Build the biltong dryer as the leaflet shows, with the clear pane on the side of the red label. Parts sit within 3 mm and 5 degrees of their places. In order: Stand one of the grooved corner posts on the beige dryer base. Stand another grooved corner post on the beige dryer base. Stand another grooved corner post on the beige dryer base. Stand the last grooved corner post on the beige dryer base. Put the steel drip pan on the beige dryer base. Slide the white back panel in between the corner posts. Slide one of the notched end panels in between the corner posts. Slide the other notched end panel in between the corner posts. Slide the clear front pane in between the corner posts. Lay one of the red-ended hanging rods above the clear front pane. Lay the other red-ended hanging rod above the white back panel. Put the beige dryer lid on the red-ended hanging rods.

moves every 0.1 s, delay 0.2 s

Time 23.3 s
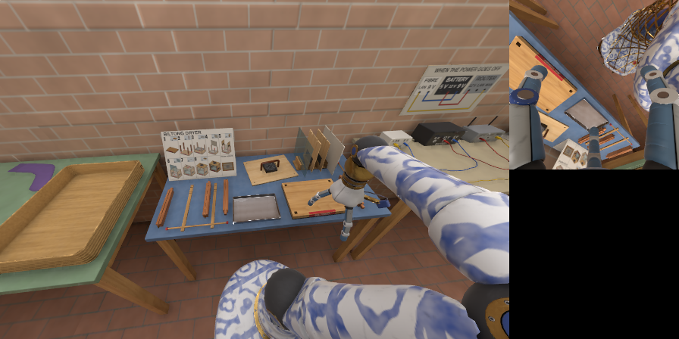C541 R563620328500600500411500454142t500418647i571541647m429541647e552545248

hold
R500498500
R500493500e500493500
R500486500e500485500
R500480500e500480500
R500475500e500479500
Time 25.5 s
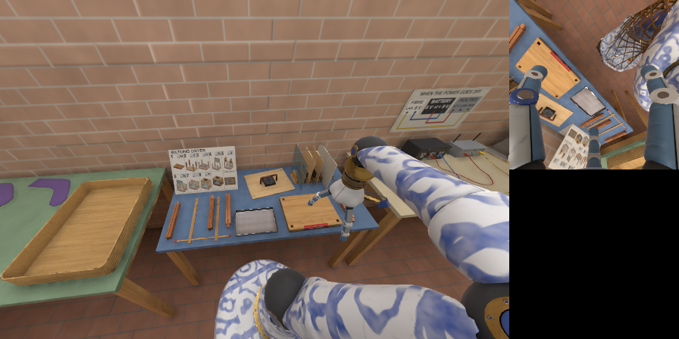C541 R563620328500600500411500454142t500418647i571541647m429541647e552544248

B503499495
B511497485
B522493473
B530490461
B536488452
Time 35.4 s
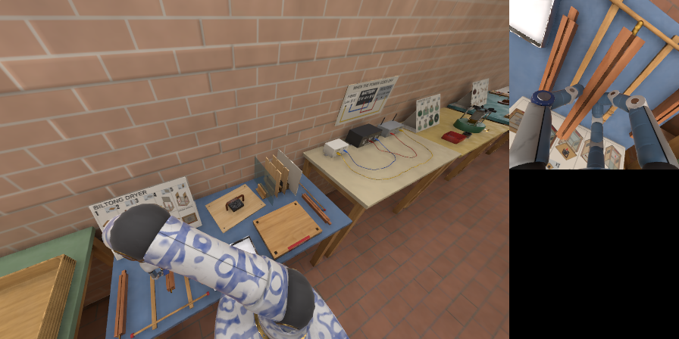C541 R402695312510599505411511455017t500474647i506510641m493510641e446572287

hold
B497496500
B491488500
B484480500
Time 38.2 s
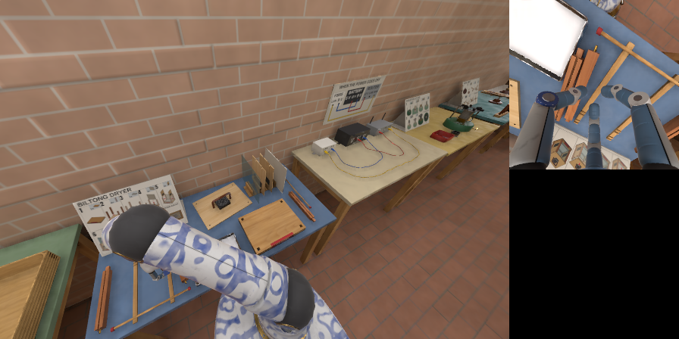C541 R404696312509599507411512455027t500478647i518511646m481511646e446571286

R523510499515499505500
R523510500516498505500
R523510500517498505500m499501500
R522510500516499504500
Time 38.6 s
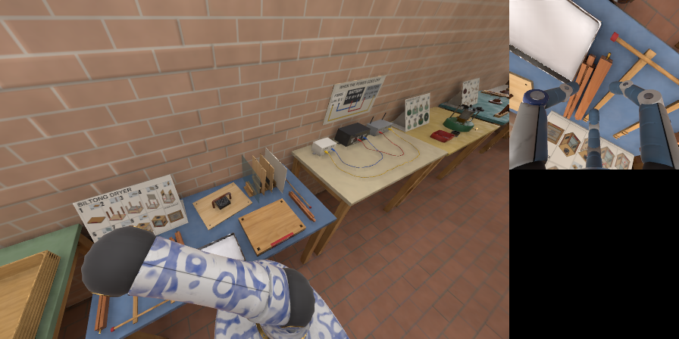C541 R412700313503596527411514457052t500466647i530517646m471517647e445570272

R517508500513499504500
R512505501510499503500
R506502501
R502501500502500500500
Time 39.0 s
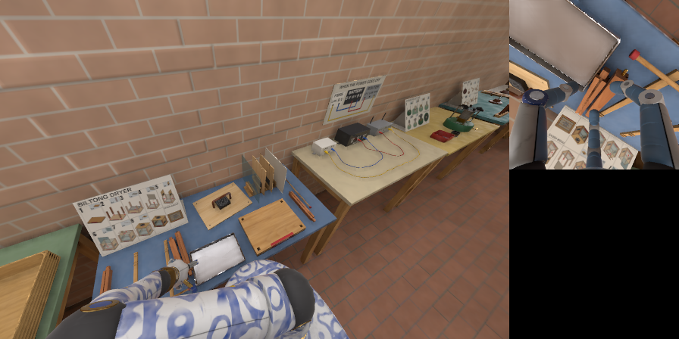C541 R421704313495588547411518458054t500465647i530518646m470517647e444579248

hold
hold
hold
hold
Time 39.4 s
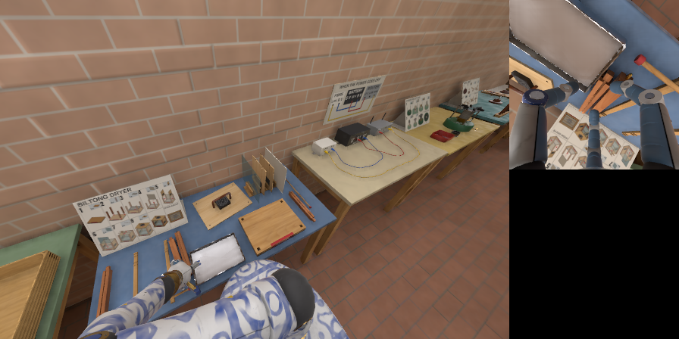C541 R423705314494586551411519459054t500465647i530518646m470517647e444582242

hold
hold
R501500500
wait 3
R502507501
R504514502501501500500
R503515502
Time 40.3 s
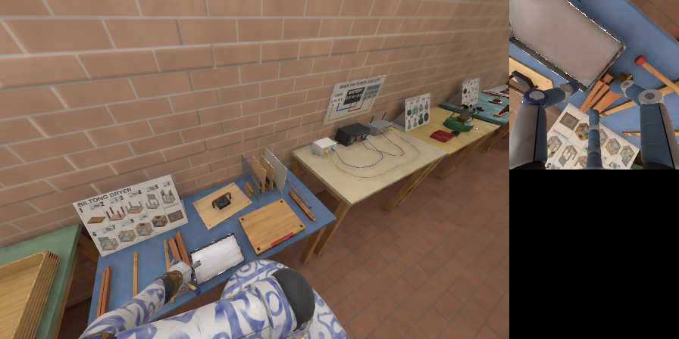C541 R423705314495586551411519459054t500465647i530518646m470517647e444582242

R502514500
R501513500
R499511500
R496506498
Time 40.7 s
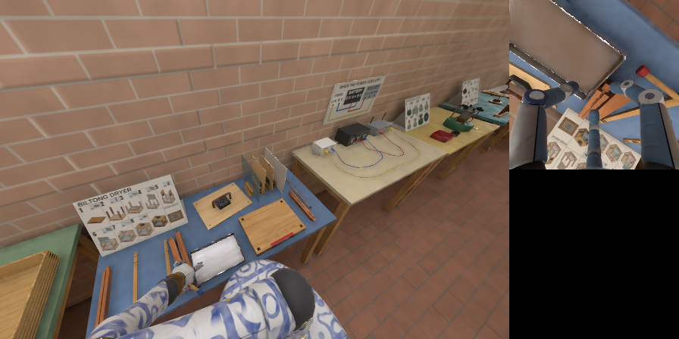C541 R424711314495585552411520460054t500465647i530518646m470517647e441589241

R492501495
R490499494
R489499495
R489500495
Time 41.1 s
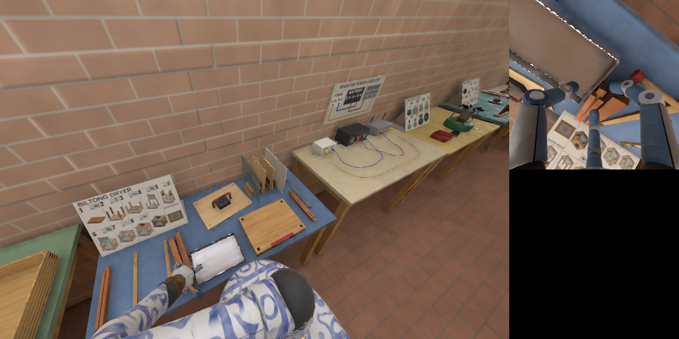C541 R422715313495585552411519460054t500465647i530518646m470517647e441591241

R490500495
R490500495i499500500
R492498496
R496490498
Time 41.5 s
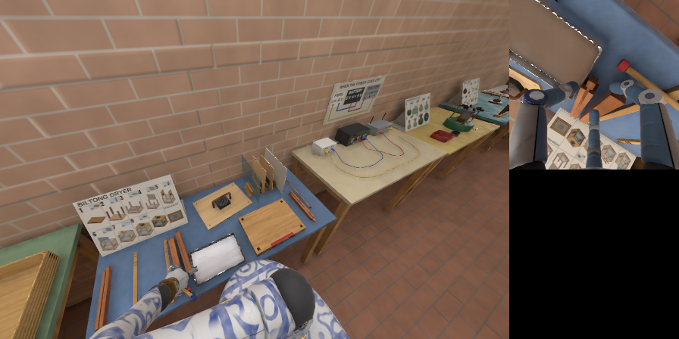C541 R418714311495585552411519460054t500465647i530517646m470517647e441592240

R500483500499500501500
R498484502495500501500
R494489505490500500500
R489495507486501500500
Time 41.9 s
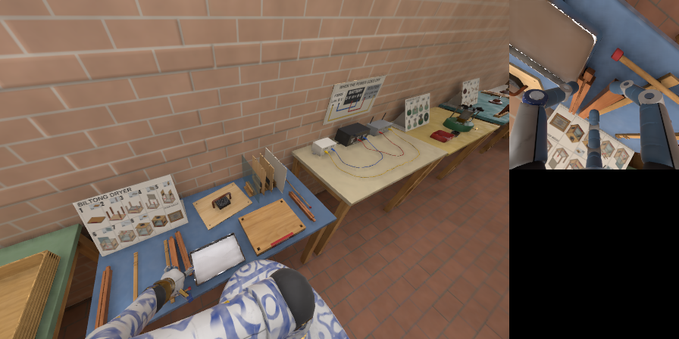C541 R416710310494586551410518460053t500465647i530518646m470517647e442588240

R486499507483501500500
R484500507482501500500
R484500508481501501500
R484501507481501501500
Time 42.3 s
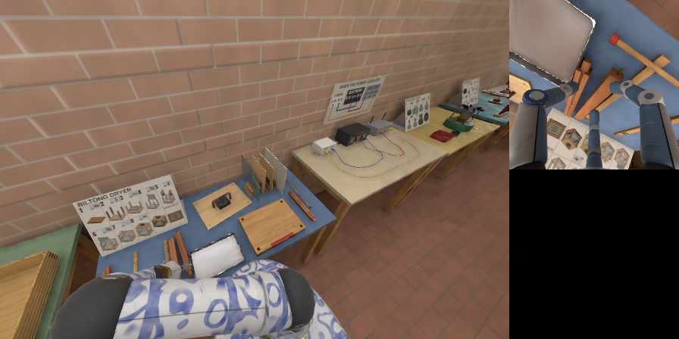C541 R411708312495594534410510458053t500465647i530517646m470517647e442577263

R485501507481501501500
R488501506484500501500
R490500505488500502500
hold
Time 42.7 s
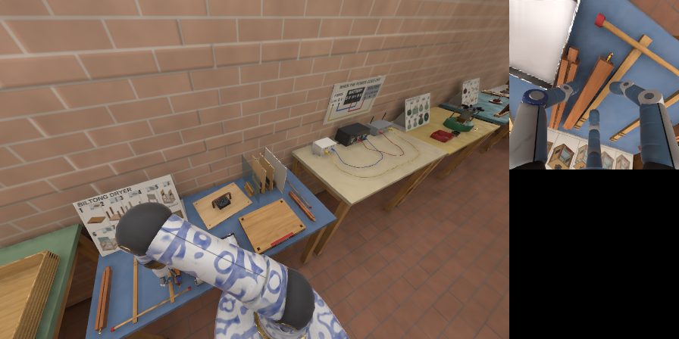C541 R404708314495600508409498458053t500465647i530517646m470517647e446575294

hold
R500500499499500500500
R500500500
hold
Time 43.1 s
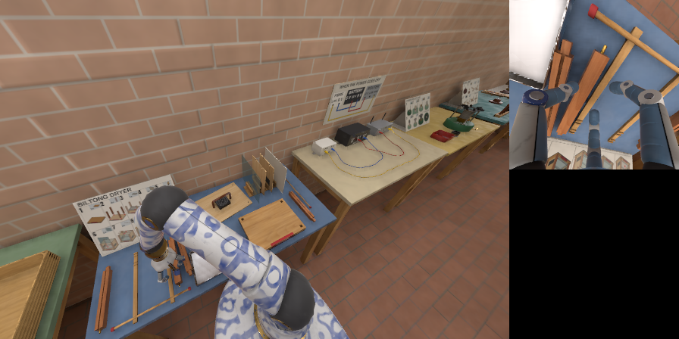C541 R402708315493600498409493459053t500465647i530517646m470517647e449577303

hold
hold
R499504504501498497500
R498509508502495495500
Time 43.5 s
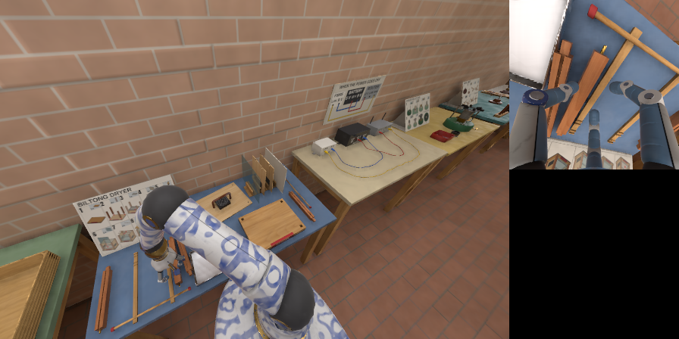C541 R402708315493600497409492459053t500465647i530517646m470517647e449577304

R498513507502496496500
R499515503501498498500
R500515501
R500513501t500503500i498498500m502498500
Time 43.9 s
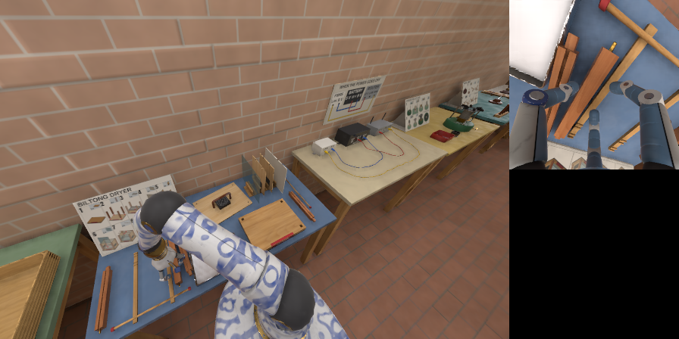C541 R401713317499600499411498454053t500465647i530517646m470517647e446582304

R501508500t500509500i493496500m507496500
R500503500t500512500i490494500m510494500
R500501500t500508500i493496500
Rt500506497i492495496m509495496
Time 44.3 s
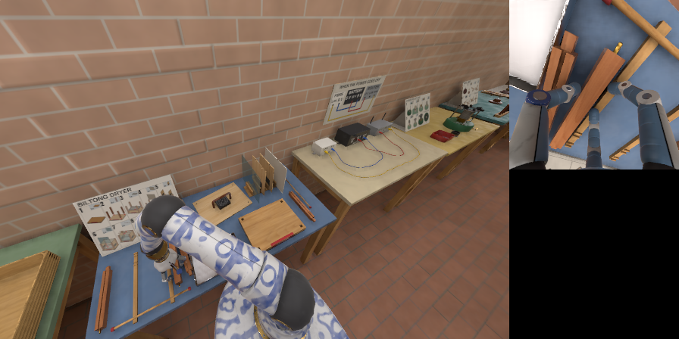C541 R401717318499600499411499454043t500471647i526515647m474515647e444586304

Rt500517491i480487488m520488488
Rt500527485i470481479m529482479
Rt500528484i475482482m523483482
Rt500533482i484481488m515482488
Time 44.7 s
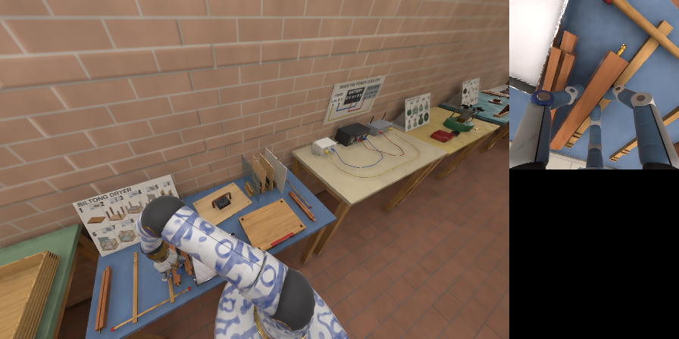C541 R401718318499600499411499454024t500475646i513512642m487511642e444586304

Rt500532482i490482492m510482492
Rt500530484i491481492m509482492
Ri493481491m508481492
Rt500528486i495481493m505481493
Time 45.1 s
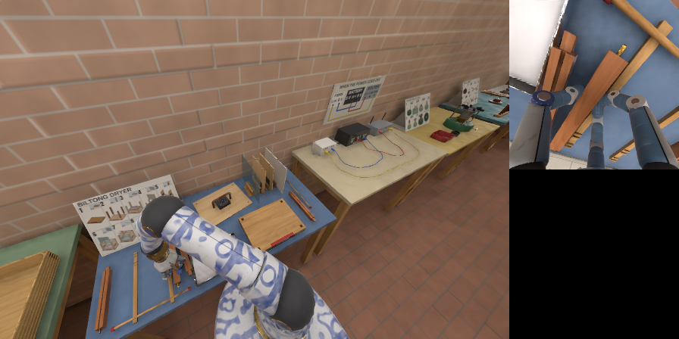C541 R401718318499600499411499454016t500475646i506510640m494510640e444586304

R500498500t500527487i498483495m501483495
R500490500502500497500t500526487i501484496m499484496
R499482500503500495500t500525487i503484497m497484497
R498477499503500494500t500525488i505485498m495485498
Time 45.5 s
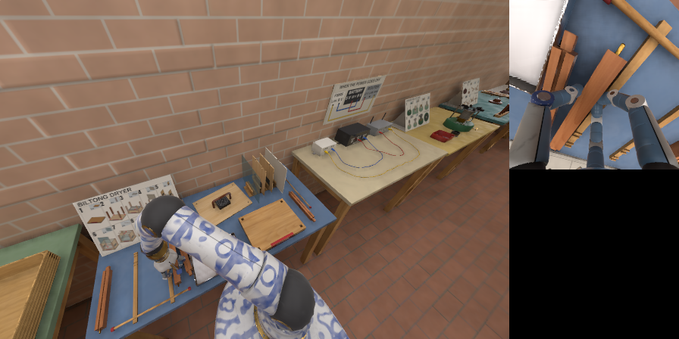C541 R401717318500600499411499454016t500474647i507509641m493509641e444586304

R499474499503500494500t500525488i507485499m494485499
R500471500503500495500
R499470500502500497500
R500473500501500498500
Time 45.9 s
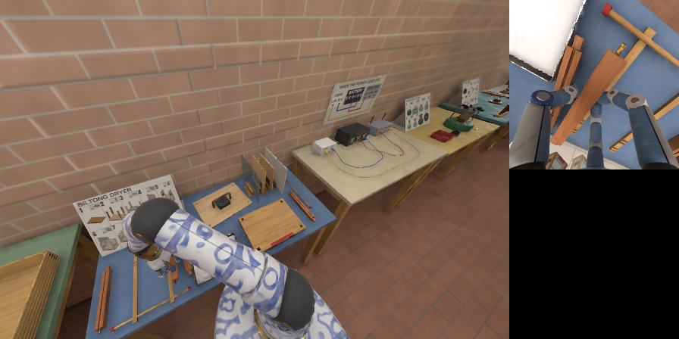C541 R401706317508600504412509454017t500473647i507508641m492508642e444581298

R500478500
R500488500t500525488i507486499m494486498
hold
hold
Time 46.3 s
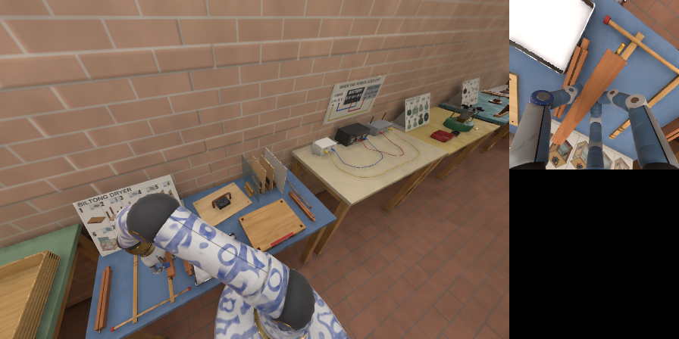C541 R401695318510599505412511454017t500473647i507508641m492508642e447574296

B500499500
B500493500
Rt500526487m495485498 B500484500
B500473500
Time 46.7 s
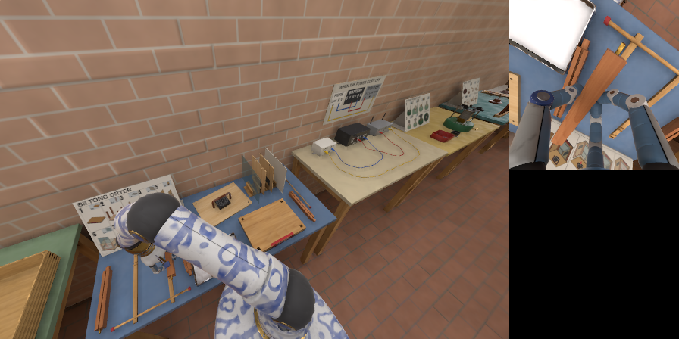C541 R401695318511599505412512454018t500473647i508509641m492508641e447574296

B500462501
B500454501
B501448501
B501443501
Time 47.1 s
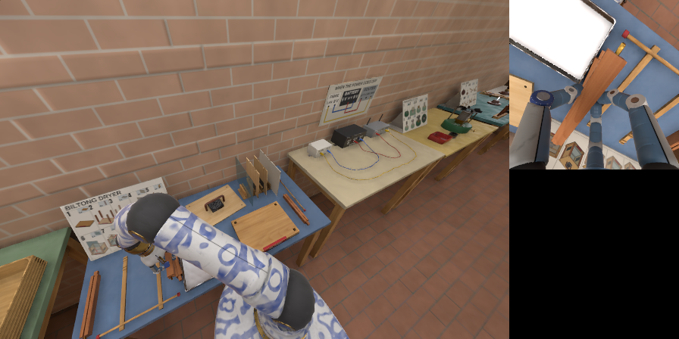C541 R401696318511599505412512454018t500473647i508509641m492508641e445574295

R500499500 B501440501
B500442501
B500446501
B501450501
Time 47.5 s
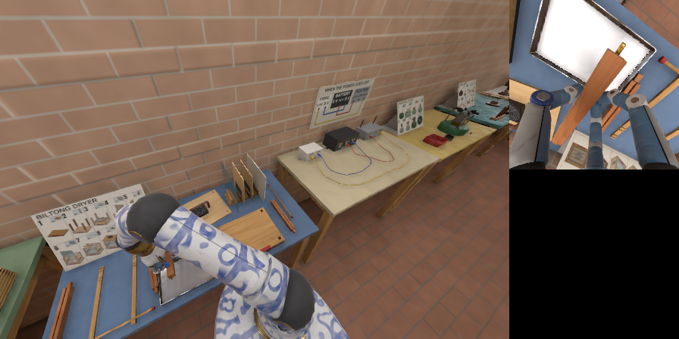C541 R401695317510599505412512454018t500473647i508509641m492508642e444574294

B501457500
B500467500
B500478500
B500489500
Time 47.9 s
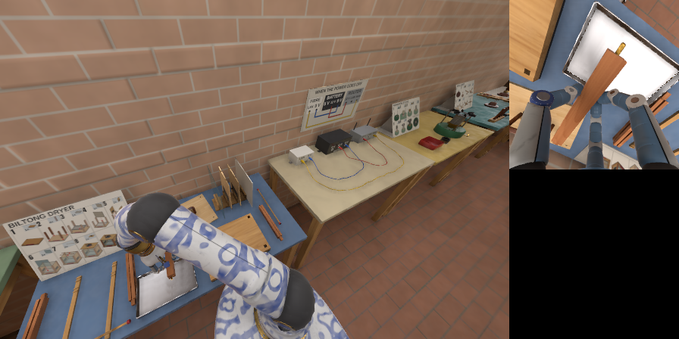C541 R400695317510599505412511454018t500473647i508509641m492508642e445574294

hold
hold
hold
hold
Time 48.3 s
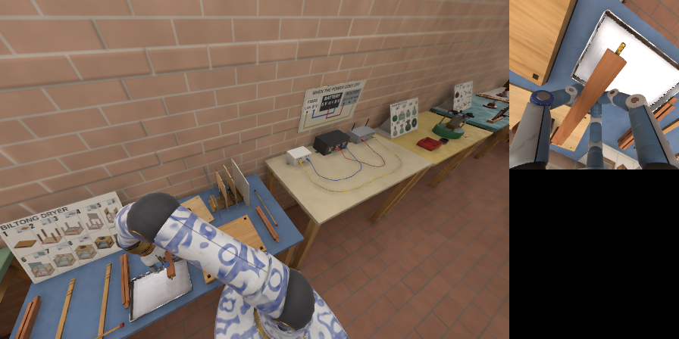C541 R401695318510599505412512454018t500473647i508509641m492508642e448574296

hold
R508496502497503501500
R519491505492506502500
R529486508487510504500
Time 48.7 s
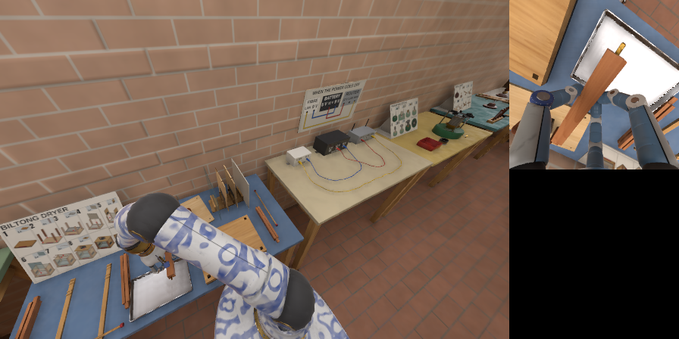C541 R401695318510599504412511454018t500473647i508509641m492509642e448574296

R537483510483513505500
R543481511481514506500
R546480511480515506500
R546480512479516506500
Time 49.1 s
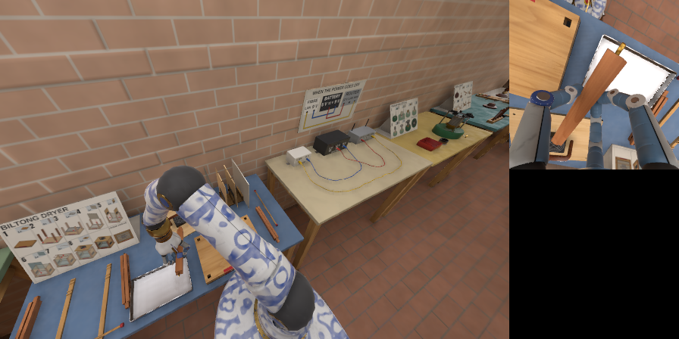C541 R415689321503599483405497468018t500473647i508509641m492508642e459566308

R546480512479516506500
R546481511479515506500
R545481510479515506500
R545480511479515506500
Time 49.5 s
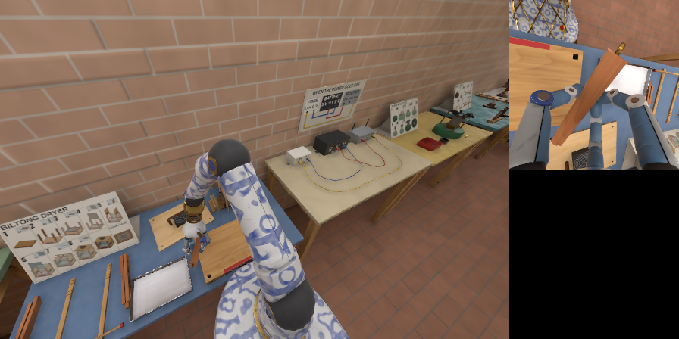C541 R434680325486589456402482495018t500473647i508509641m492508642e482560323

R546480511478515506500e543505517
R546481510478515506500
R545483510479515506500
R547486511479515506500
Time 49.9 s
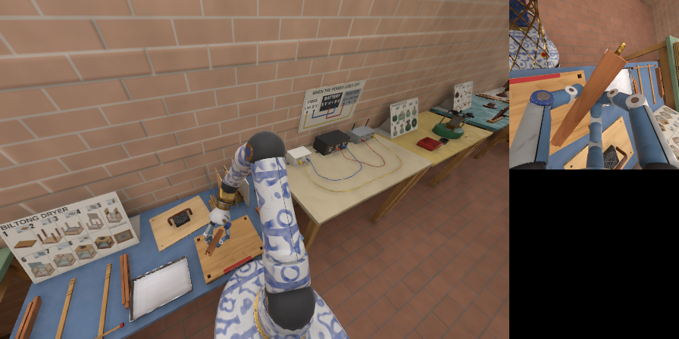C541 R454671329466570437406476524018t500473647i508509641m492508642e503560332

R548490512479515506500
R548495512479516506500
R548499513479516506500
R550501514480515507500
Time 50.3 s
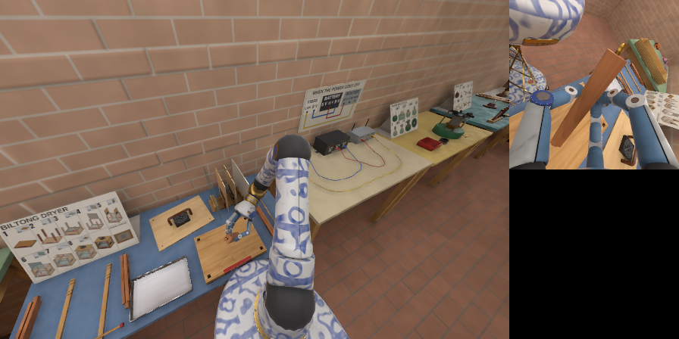C541 R474665334444545430417479552018t500473647i508509641m492508642e521565337

R550502515480515507500
R546502515482515506500
R538503513485512504500
R524508508490508503500
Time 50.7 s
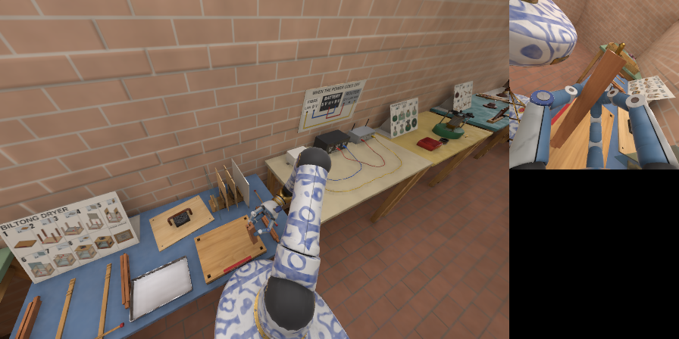C541 R495664341425518436434491575018t500473647i508509641m492508641e539579342

R512513504495504502500
R504509501
R500503500
hold
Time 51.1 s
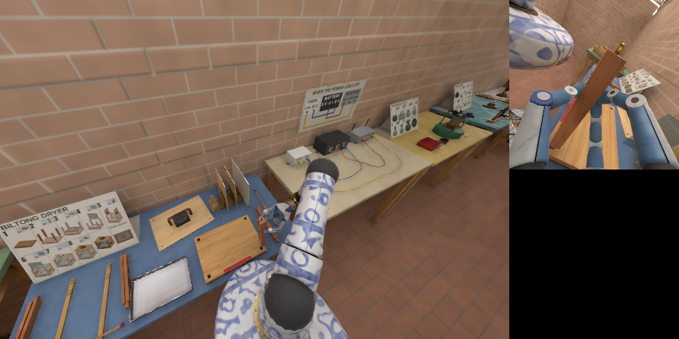C541 R505668344418507443443498582018t500473647i508509641m492508641e549590343

hold
hold
R501503500499500501500
R502506500498500502500
R502506501498500503500
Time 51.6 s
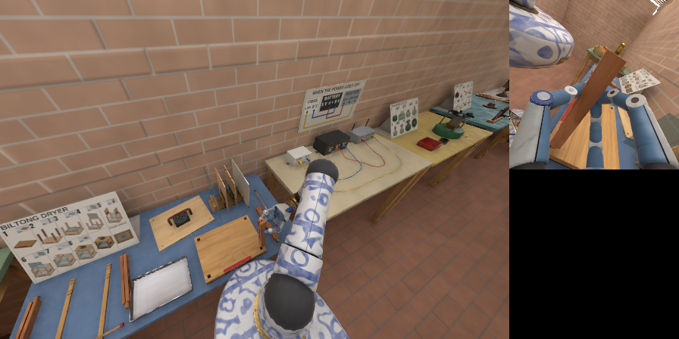C541 R505668344418507443443498582018t500473647i508509641m492508641e549591344

R501505500498501503500
R501503500
hold
R500500500
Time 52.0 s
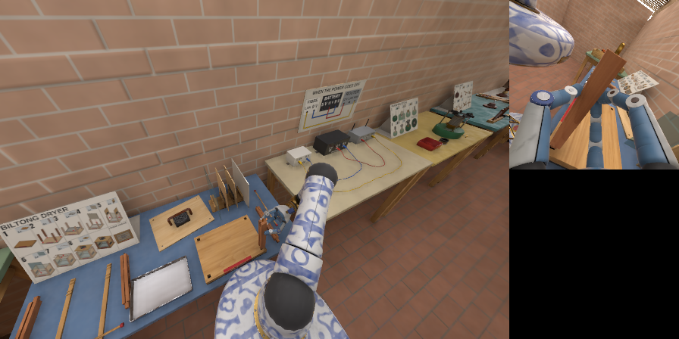C541 R505671344418502443443498582018t500473647i508509641m492508641e551596345

hold
hold
R500501500500499501500
R500502500
hold
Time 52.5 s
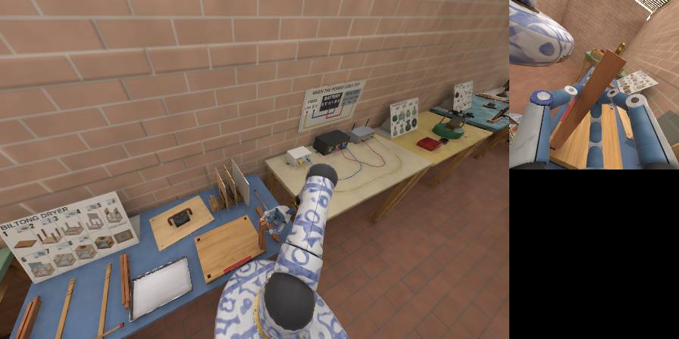C541 R506671344418502443443499582018t500473647i508509641m492508641e551597345

hold
R500503499
R500505500
R500506500
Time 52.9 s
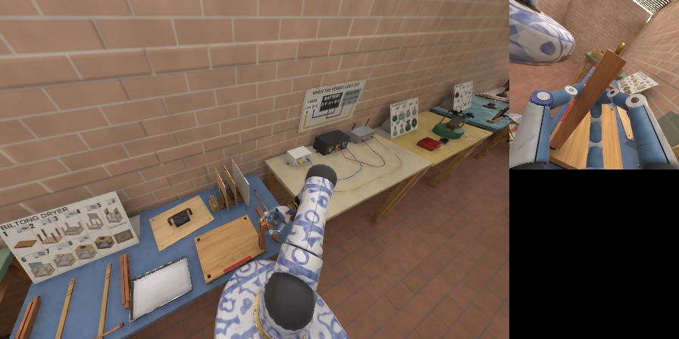C541 R506672344418501443443498582018t500473647i508509641m492508641e551598345

R500505500
R500503500
hold
hold
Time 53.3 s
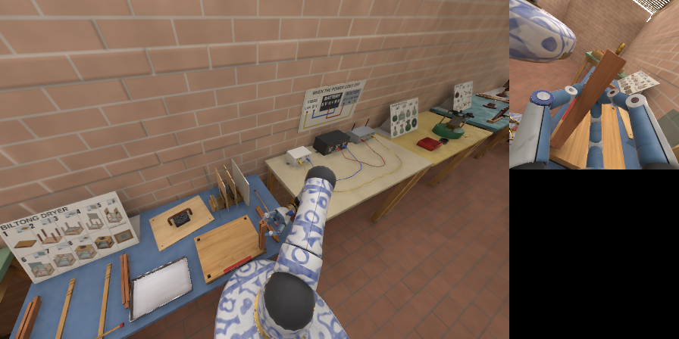C541 R506674344418501443443498582018t500473647i508509641m492508641e551600345

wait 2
R500502500
R500506500
R500507500
R500506499t500520491i503492500m498492500
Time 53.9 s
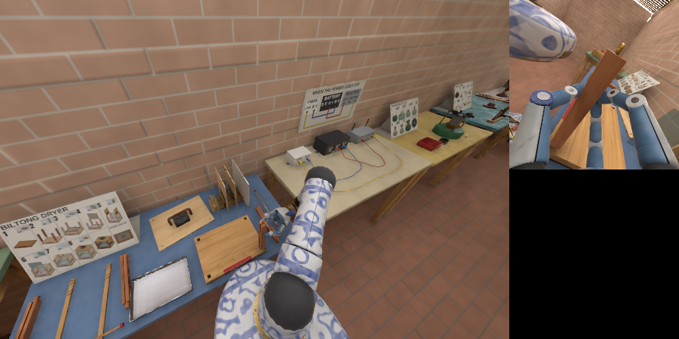C541 R506675344418501443443498582018t500473647i508509641m492508641e551601346

Rt500507498i501497500m499497500
Rt500499500i501500500m499500500
Rt500498500m498500500
Ri502500500m497500500
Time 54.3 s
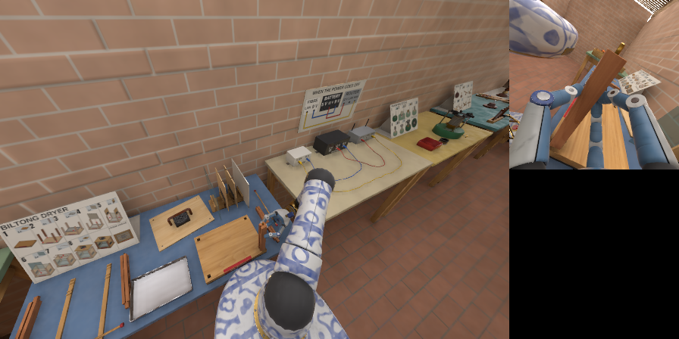C541 R506677344418501443443498582018t500473647i508510642m492509642e551603346

Rt500499499i503501500m497501500
Rt500496500i509504502m491504502
Rt500491500i519507504m481507504
Rt500494500i517506504
